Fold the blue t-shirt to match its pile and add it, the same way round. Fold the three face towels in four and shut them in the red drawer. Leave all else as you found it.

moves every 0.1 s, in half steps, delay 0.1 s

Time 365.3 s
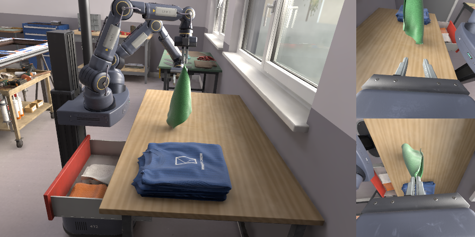C525 R511570564503598483600497498003e435510550 L506616627498550413400500502040e463529648

hold
hold
hold
hold
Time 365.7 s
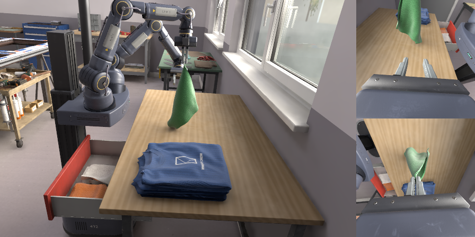C525 R511570564503598483600497498003e435510550 L506616627498550413400500502040e463529648

hold
hold
hold
hold
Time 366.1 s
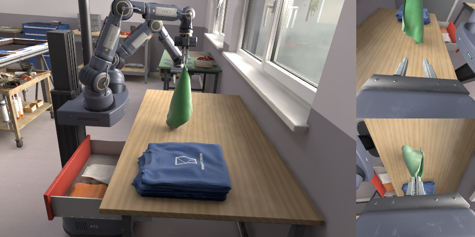C525 R511570564503598483600497498003e435510550 L506616627498550413400500502040e463529648

hold
hold
hold
hold
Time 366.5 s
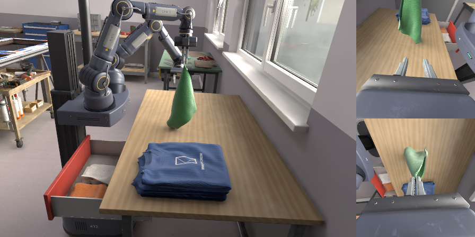C525 R511570564503598483600497498003e435510550 L506616627498550413400500502040e463529648

hold
hold
hold
hold
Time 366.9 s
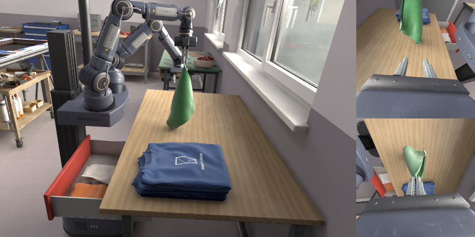C525 R511570564503598483600497498003e435510550 L506616627498550413400500502040e463529648

hold
hold
hold
hold
